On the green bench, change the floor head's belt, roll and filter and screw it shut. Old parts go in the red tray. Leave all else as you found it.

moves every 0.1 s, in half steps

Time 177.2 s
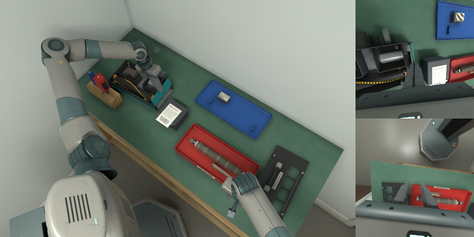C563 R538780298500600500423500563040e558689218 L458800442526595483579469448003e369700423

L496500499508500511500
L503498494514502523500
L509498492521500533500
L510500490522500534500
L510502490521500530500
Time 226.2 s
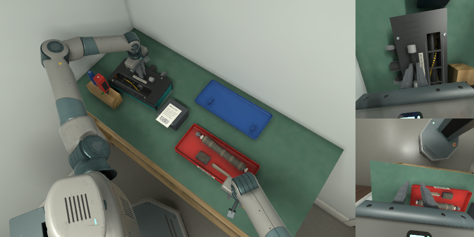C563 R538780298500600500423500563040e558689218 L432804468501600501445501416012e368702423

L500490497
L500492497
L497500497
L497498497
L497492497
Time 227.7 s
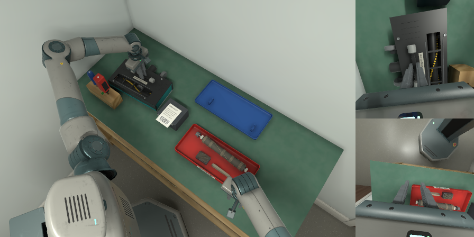C563 R537780298500600500422500563040e558689218 L433806468501600501445501416012e368703423

L496498499
L494498497500498500500
L496498496
L499496493
L500498494
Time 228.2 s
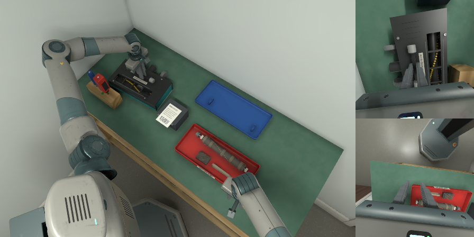C563 R538780298500600500423500563040e558689218 L433806468501600501445501416012e368703423

hold
L500500497
hold
hold
hold
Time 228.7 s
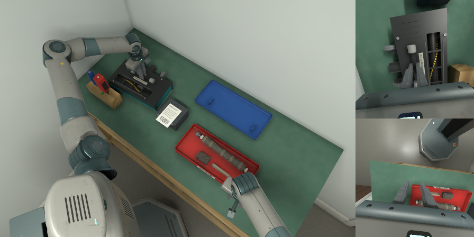C563 R538780298500600500423500563040e558689218 L433807468500600500445501416012e369703423

L499500499501500499534
hold
hold
hold
L500494497
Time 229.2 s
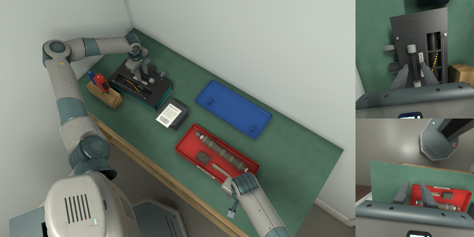C563 R537780298500600500423500563040e558689218 L433807468501600501445501416046e369703423

L499476496
L496456496500504500500
L482434498500520500500
L463424500500544500525e468472481
L442436501500572500500e459468475
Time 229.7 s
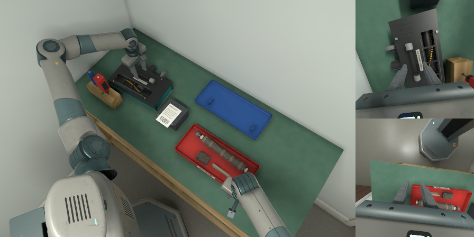C563 R538780298500600500422500563040e558689218 L429797468501600501434501425068e365699421

L424458502500594503500e458472474
L421480502500598503500
L428492501500590503500
L446496499499570501500
L460496500500550500500
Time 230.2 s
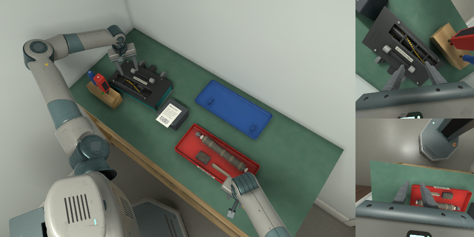C563 R537780298500600500423500563040e558689218 L416794469500600500403500475071e357694416

L477498497500528500500
hold
hold
hold
hold
L499476499
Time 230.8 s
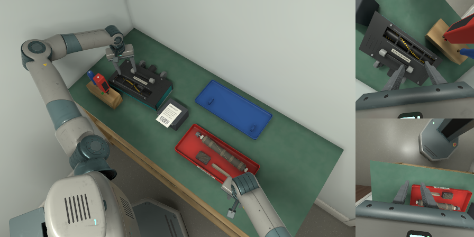C563 R538780298500600500423500563040e558689218 L414794469500600500401500483071e356693415

L499450499
L496408496500502500500
L493378490500506500500
L483352480500516500500e466466468
L468344467500528500500e457462458
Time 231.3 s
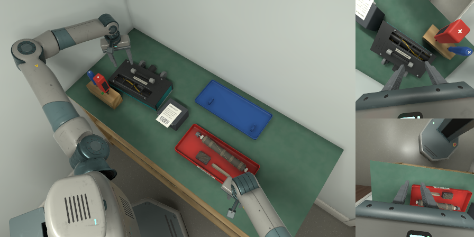C563 R538780298500600500423500563040e558689218 L413774468500600501401500488071e352688411

L444360446499548501500
L422390423499566501500
L404430404499582501500
L395466396499590501500
L402498400499586501500
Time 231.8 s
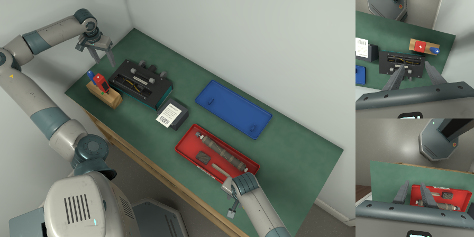C563 R537780297500600500423500563040e558689218 L396756452500600501407499536071e337679395

L416518414497574500500e430510420
L444532440497552500500e453520449
L468536464497530500500
L486526483
L494514491
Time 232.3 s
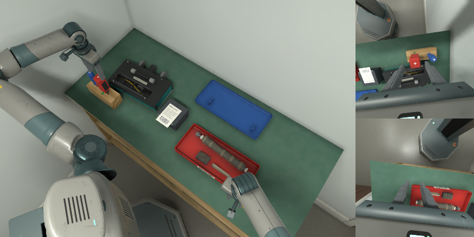C563 R537780298500600500423500563040e558689218 L387762443500600500421500562071e327682384

hold
hold
L497498497
hold
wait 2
L499498499
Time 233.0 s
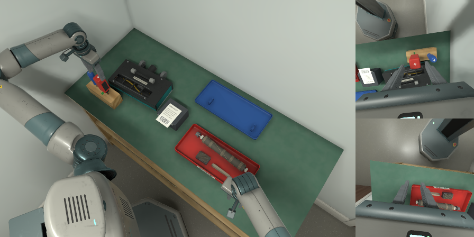C563 R538780298500600500423500563040e558689218 L387763442500600500421500562071e327682384

L499498499
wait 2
L499518499
L497542497501498499500
L497574497
L497596497
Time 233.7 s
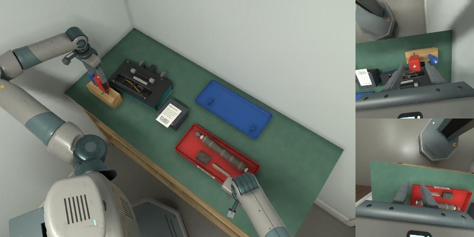C563 R538780298500600500423500563040e558689218 L387770443500600500421500561071e327683384

L497606497
L497604497e510534527
L497584497e508530523
L500562497e507524518
L500534497
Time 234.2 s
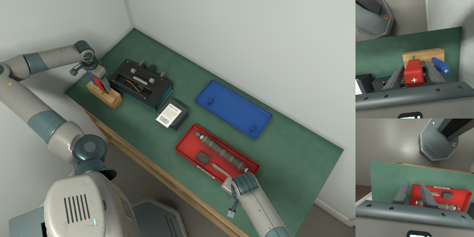C563 R537780298500600500423500563040e558689218 L387788443500600500421500561071e328689389

hold
hold
hold
L500498497500500500460
L499498499500500500460
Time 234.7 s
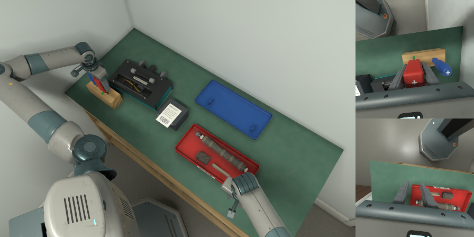C563 R537780298500600500423500563040e558689218 L387790443500600500421500561042e328690389

L497498497500500500460
L497498497501500501490
L497494497501500501490
L497480497501500501490
L497460497
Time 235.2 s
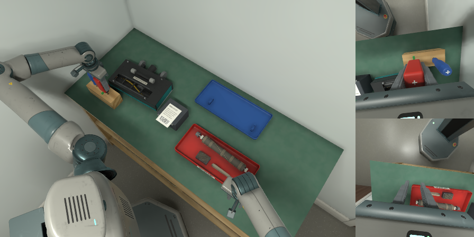C563 R538780298500600500423500563040e558689218 L387789443500600500421500561042e328689389

L497432497
L497412497e493478482
L497402497
L499404499
L499422499500500500500
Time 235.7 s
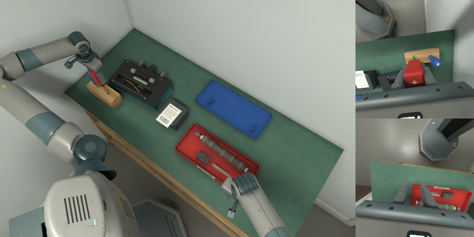C563 R537780298500600500423500563040e558689218 L386772443500600501421499561042e327685385

L500440497
L500462497
hold
hold
hold
hold
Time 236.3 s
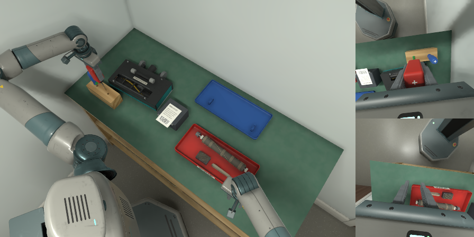C563 R537780298500600500423500563040e558689218 L387767443500600500421500561042e327682384

R491492511510492502540 L516496485500502500500
R481486527521480502540 L536496468497506500500
R468474553537464500538 L569494444496512499500e515506524
R455464574551452501500 L596494423493518499500
R445454593564442497500e506532460 L617494408492520497500
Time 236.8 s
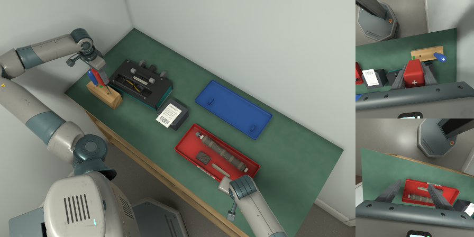C563 R533777305498599516414491549092e559691215 L395766436500600498424501565042e329683387

R438446605572436491500 L630494398489522497500
R435440608578436483500 L636494393487524496500
R435438608578438477500 L637492391487526496500e568530584
R441442594572446474500 L639492390487524496500e582540593
R447448580563456475500 L639492390489524494500e592552597
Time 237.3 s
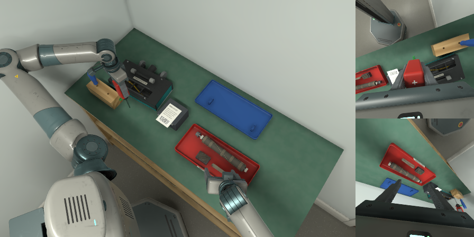C563 R522767326492580559401488502092e560701209 L422766416501600491436507576042e340686401

R460460559548468481500 L639494390489524494500e612564603
R471470542536480485500 L639494390487524493500
R483482522523488492500 L639494390487524493500
L639492390487524493500
L639492390487524493500
